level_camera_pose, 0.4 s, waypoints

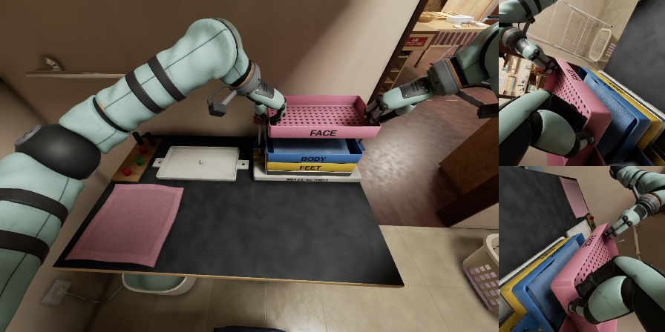R 296 263 368, 1 94 35, -100 0 4, 0, tips 12 35 104, 17 44 105, 2 44 105. L 42 264 377, 1 93 36, -100 -1 4, 0, tips 13 -37 103, 18 -46 105, 5 -46 105. Base. Head 3 32. Camera 470, -1 75 66, 100 2 0
R574566342501594535400500504000t500500500i500500500m500500500 L510566344501593536400499504000t500500500i500500500m500500500 B500500500 E500500

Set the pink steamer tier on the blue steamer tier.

R574576342502594535400500504000t506534478i498475485m503486492 L510576344501593536400499504000t503471481i498523486m500513493 E500499
